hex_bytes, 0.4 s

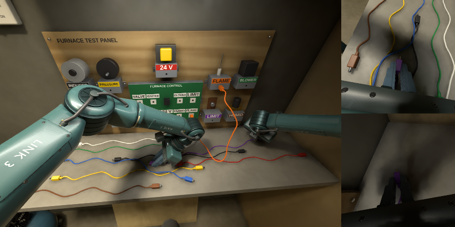R 418 463 470, 48 77 42, 57 9 -82, 12. L -59 464 329, -64 77 -6, -9 0 100, 12. Base. Head 0 35. Camera 480, 0 58 82, 100 0 0

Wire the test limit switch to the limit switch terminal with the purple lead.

9587E6638800800800FFF8ED8056E177080E8B8FFF800800800800800
